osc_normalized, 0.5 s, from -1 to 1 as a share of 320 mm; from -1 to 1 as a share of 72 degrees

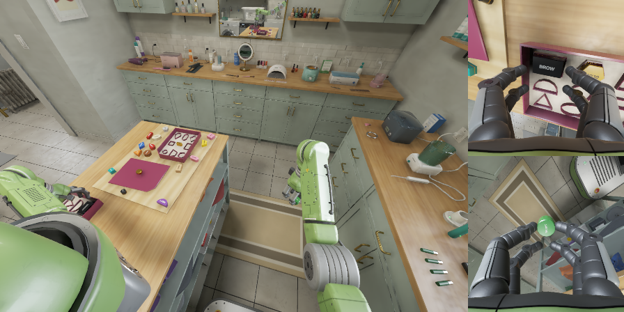R 559 -116 102, 0 -1 -100, -79 61 0, 25, tips 18 -20 146, 18 21 146, -18 14 145, -18 -14 145. L 304 769 58, 22 3 -97, -97 -9 -22, 61, tips 19 38 147, 18 -39 147, -18 -38 147, -18 38 147. Base. Head 15 45. Camera 112 25 737, 68 18 -71, 26 -97 0

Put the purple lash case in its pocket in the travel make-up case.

[0.000, 0.000, 0.000, 0.000, 0.000, 0.000, 0.83, 0.000, 0.000, 0.000, 0.000, 0.000, 0.000, 0.000, 0.000, 0.000, 0.000, 0.000, 0.000, 0.039, -0.111, 0.078, 0.061, 0.031, -0.306, 0.02, 0.000, 0.000, 0.000, 0.000, 0.000, 0.000, 0.000, 0.000, 0.000, 0.000, 0.000, 0.000, 0.000, 0.000, 0.000, 0.000, 0.000]
